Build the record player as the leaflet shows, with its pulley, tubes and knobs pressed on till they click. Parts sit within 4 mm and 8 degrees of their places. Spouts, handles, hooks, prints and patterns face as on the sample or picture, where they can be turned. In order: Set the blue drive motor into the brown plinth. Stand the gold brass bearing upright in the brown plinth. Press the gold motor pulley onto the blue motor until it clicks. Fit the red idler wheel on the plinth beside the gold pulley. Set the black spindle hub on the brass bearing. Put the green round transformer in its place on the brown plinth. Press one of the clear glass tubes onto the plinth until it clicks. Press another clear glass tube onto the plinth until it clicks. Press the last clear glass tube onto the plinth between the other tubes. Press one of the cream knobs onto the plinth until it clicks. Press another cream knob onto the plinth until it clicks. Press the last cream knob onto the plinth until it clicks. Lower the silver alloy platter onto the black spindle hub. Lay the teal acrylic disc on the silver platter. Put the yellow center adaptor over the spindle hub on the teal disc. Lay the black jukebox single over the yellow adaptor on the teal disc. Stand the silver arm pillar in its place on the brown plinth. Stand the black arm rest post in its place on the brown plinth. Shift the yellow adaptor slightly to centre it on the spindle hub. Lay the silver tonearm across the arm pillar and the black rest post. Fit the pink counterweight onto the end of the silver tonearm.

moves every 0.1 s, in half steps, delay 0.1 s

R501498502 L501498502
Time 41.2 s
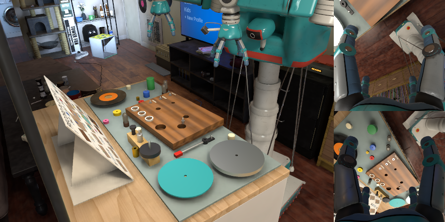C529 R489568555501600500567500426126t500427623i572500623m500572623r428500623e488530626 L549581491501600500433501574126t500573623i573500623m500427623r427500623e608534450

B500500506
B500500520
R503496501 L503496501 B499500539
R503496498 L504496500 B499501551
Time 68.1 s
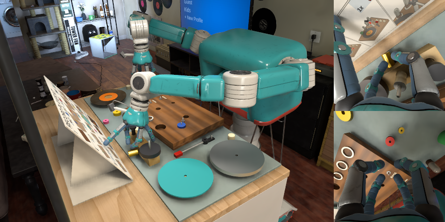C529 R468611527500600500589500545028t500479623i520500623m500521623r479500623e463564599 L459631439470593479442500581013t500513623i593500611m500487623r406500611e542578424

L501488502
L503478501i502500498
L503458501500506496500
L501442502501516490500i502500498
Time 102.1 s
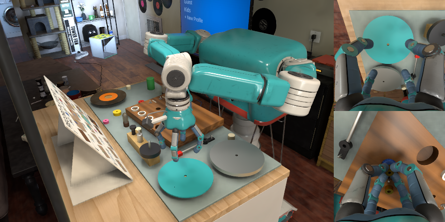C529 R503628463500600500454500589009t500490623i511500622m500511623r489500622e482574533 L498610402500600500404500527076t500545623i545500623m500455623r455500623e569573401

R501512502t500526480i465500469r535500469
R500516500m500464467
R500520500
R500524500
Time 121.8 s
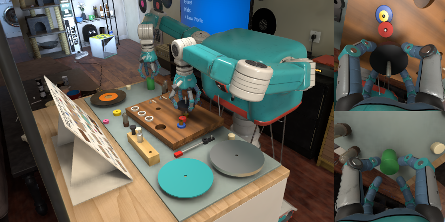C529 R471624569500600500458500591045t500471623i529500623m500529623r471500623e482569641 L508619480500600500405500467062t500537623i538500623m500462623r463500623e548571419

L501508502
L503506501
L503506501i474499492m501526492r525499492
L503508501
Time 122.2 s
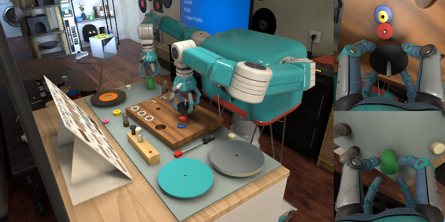C529 R471624569500600500458501591045t500471623i529500623m500529623r471500623e482569641 L508621480500600500405500468062t500537623i538500623m500462623r463500623e547572419

L501508502i474499492m501526492r525499492
L501506502i474499492m501526492r525499492
L500506500i474499492m501526492r525499492
L503508501i474499492m501526492r525499492
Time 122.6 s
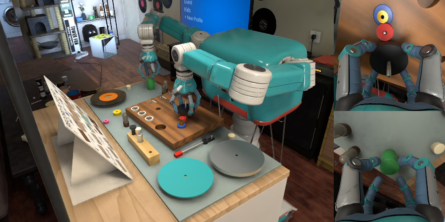C529 R471624569500600500458501591045t500471623i529500623m500529623r471500623e482569641 L508623480500600500405500467062t500537623i538500623m500462623r463500623e547573419

L503508501t500483495i474499492m501526492r525499492
L501508502i474499492m501526492r525499492e502496499
L500506500i474499492m501526492r525499492e500500500
Li474499492m501526492r525499492e498504501
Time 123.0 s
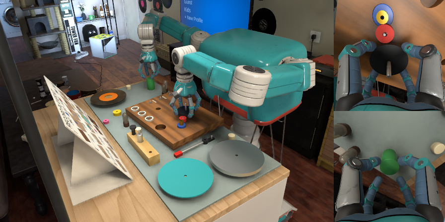C529 R471624569500600500458500591045t500471623i529500623m500529623r471500623e482569641 L508626480500600500405500467062t500537623i538500623m500462623r463500623e547574419

Li474499492m501526492r525499492
L501498502i474499492m501526492r525499492
Li474499492m502526492r525499492
Lt500487497i480499495m501520495r519499495
Lt500495499i493500499m500507499r507500499
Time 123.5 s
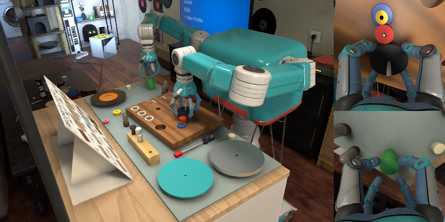C529 R471624569500600500458500591045t500471623i529500623m500529623r471500623e482569641 L508626480500600500405500467065t500539623i540500623m500460623r461500623e547574419

Lt500501500i501500500m500499500r499500500
Lt500502500i502500500m500498500r498500500
Lt500503500i503500500m500497500r497500500
Lt500504500i504500500m500496500r496500500
Lt500504500i504500500m500496500r496500500
Lt500503500i502500500m500498500
L502496499
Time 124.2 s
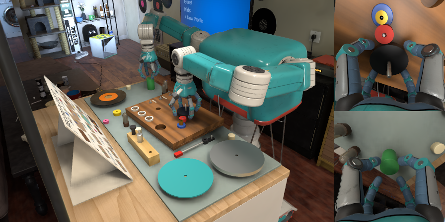C529 R471624569500600500458500591045t500471623i529500623m500529623r471500623e482569641 L508626480500600500405500467073t500543623i543500623m500456623r457500623e547574419

R501508502 L502482499
R500520500 L505466497
R500524500 L517444486500496500500
R502518499t500503500i497500500m500497500r504500500 L535430469500492500500t500496500i496500500m500504500r504500500
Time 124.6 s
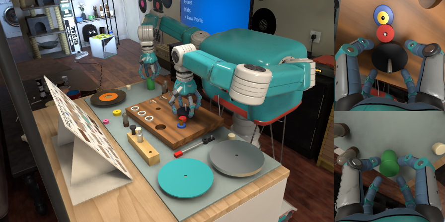C529 R471627569500600500458501591045t500471623i529500623m500529623r471500623e482570641 L509622479500600500406500467074t500544623i544500623m500456623r457500623e549571417

R503510501m500496500 L557440450500488500500t500488500i488500500m500512500r512500500
Rt500504500i496500500r504500500 L571460435500486500500t500488500i488500500m500512500r512500500
Rt500504500i496500500m500496500r505500500 L578476426500484500500t500488500i488500500m500512500r512500500
Rm500496500 L579484425500482500500t500489500i488500500m500512500r512500500
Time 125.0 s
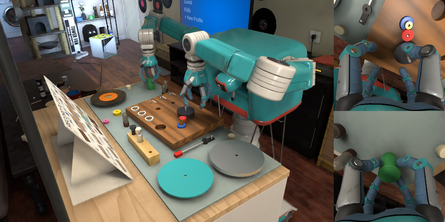C529 R471629569500600500458501591038t500474623i526500623m500526623r474500623e482570641 L519611469500600500409500460056t500534623i535500623m500465623r465500623e560567409

Rt500499500i501500500m500501500r501500500 L580486427499482498500t500497499i495500499m500505499r505500499
Rt500507497i490500496m500490496r511500495 L579488428499484498500t500490496i486500495m500514495r514500495e614490458
Rt500515493i479500490m500479490r521500489 L568492437500486500500t500498500i498500500m500502500r502500500e605494470
Rt500520490i472500485m500472485r528500484 L556494448500488500500t500493498i491500497m500509497r510500497
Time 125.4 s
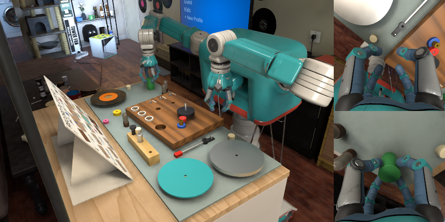C529 R471629569500600500458501591036t500475623i525500623m500524623r476500623e482570641 L537609453500600500415500448035t500524622i524500622m500476622r476500622e583565398

Rt500518491m500474486r527500485 L538500465499492498500t500502502i502500502m500498502r498500502
Rr526500486 L520506482t500497500i495500499m500505499r505500499
Ri474500486 L508504493t500491496i487500494m500513494r513500494
Lt500502501i503500502m500497502r497500502
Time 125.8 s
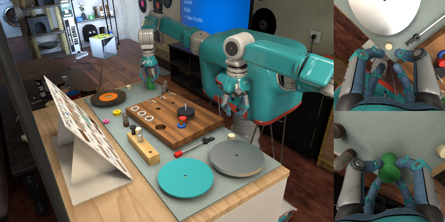C529 R471629569500600500458501591033t500477622i523500622m500523622r478500622e482570641 L545609445500600500418500443028t500521622i520500622m500480622r481500622e597566395

Lt500505502i507500503
Lm500491504r490500504
hold
hold
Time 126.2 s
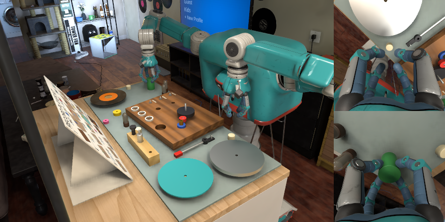C529 R471629569500600500458501591033t500477622i523500622m500523622r478500622e482570641 L545609444500600500418500443030t500522623i521500623m500478623r479500623e597566395

hold
L500498500
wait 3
R502482499
R503466494
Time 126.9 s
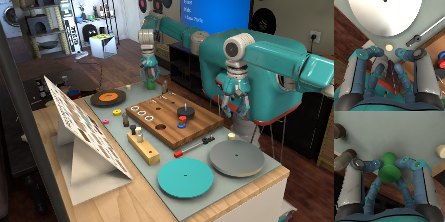C529 R471629569500600500458501591033t500477622i523500622m500523622r478500622e482570641 L545609444500600500418500443032t500523623i522500623m500478623r477500623e597566395

R505452468
R508444440
R510454416
R514470403e438496399
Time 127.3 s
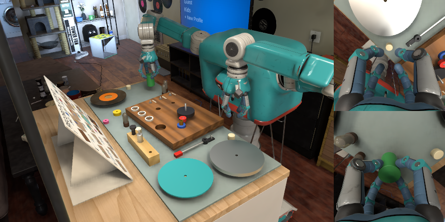C529 R472621562500600500458501591033t500477622i523500622m500523622r478500622e476570635 L545609444500600500418500443032t500523623i522500623m500478623r477500623e597566395

R515480397e445496391
R514484395e456494389
R514486395
R514484395
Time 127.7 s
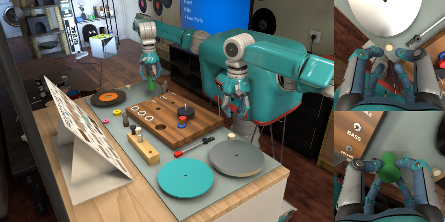C529 R475616537500600500458500591033t500477622i523500622m500523622r478500622e463569605 L545609444500600500418500443032t500523623i522500623m500478623r477500623e597566395

R515484397
R514484398
R514484398
R515486397
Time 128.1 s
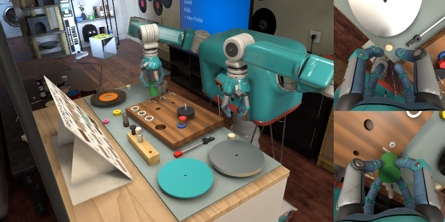C529 R477614514500600501458499591033t500477622i523500622m500523622r478500622e461568581 L545610444500600500418500443032t500523623i522500623m500478623r477500623e597566395

R515486397
R514484395
R514484395499500498500
R515486397
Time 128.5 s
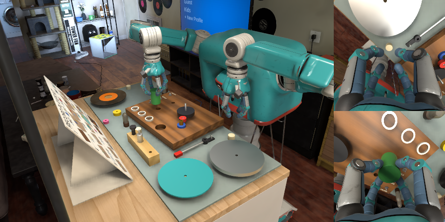C529 R480612493500600501458499591033t500477622i523500622m500523622r478500622e465567564 L545610444500600500418500443032t500523623i522500623m500478623r477500623e597566395

R515492400
R514500403
R511516422
R507532448
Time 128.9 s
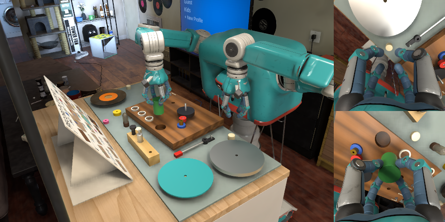C529 R483612469500600501458499591033t500477622i523500622m500523622r478500622e479569539 L545610444500600500418500443032t500523623i522500623m500478623r477500623e597566395

R502532476
R501522493
R501508502
hold
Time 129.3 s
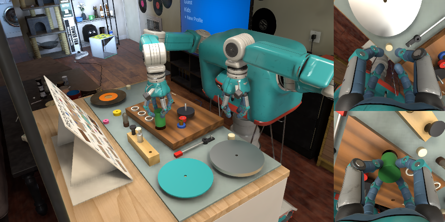C529 R484619464500600500458500591033t500477622i523500622m500523622r478500622e480572536 L545610444500600500418500443032t500523623i522500623m500478623r477500623e597566395

hold
hold
R501496502i474499486m501474486r526499487
R500498500
R500502500
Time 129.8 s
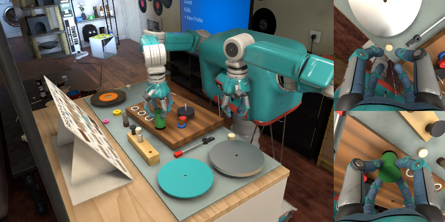C529 R484619464500600500458500591033t500477622i523500622m500523622r478500622e480572536 L545610444500600500418500443032t500523623i522500623m500478623r477500623e597566395

R503504501
R503506501
R501506502
R501506502i474499486m501474486r526499486
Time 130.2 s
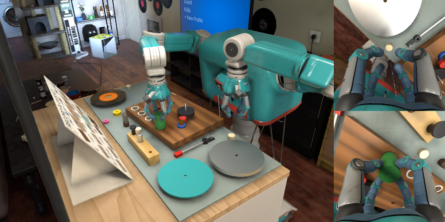C529 R484621464500600500458500591033t500477622i523500622m500523622r478500622e480573536 L545610444500600500418500443032t500523623i522500623m500478623r477500623e597566395

R501506502i474499486m501474486r526499486
R503506501i474499486m501474486r526499486
R503506501i474499486m501474486r526499486
R503506501i474499486m501474486r526499486
